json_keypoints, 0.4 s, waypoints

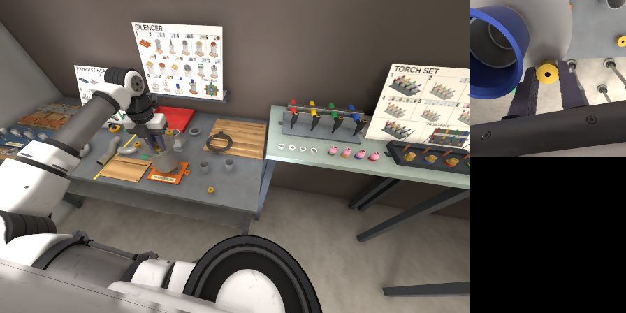R 587 361 210, 0 0 -100, 19 -98 0, 25. Base. Head 11 49. Camera 247 15 611, 65 13 -75, 20 -98 0
{"arm": {"points": [587.1, 361.4, 329.8, 582.4, 383.3, 209.8, 590.7, 339.6, 209.8]}, "base": [0.0, 0.0, 0.000], "head": [0.199, 0.848]}

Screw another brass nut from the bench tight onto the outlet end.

{"arm": {"points": [588.2, 361.7, 330.0, 583.0, 388.7, 210.1, 592.7, 335.0, 210.0]}, "base": [-0.1, 0.0, 0.000], "head": [0.198, 0.848]}
